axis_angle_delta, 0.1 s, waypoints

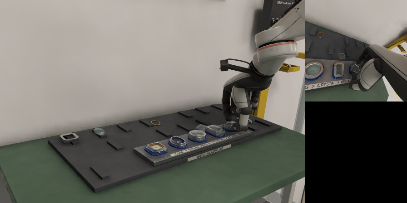R 528 277 33, 0 1 -100, 98 -17 0, 27, tips 24 33 155, 23 100 157, 9 62 105, -14 59 91, -30 55 84. Base. Camera -233 758 370, 91 -28 -30, -28 -96 5

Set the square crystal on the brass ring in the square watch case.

position: 0.0 0.0 0.5; rotation: 0.93 -0.37 -0.02 0.9; gripper: 2.1; thumb: 0.0 0.6 -0.1; index: 0.1 -0.4 -0.1; middle: 0.0 0.0 -0.1; ring: 0.0 -0.2 0.1; little: 0.1 0.1 -0.1
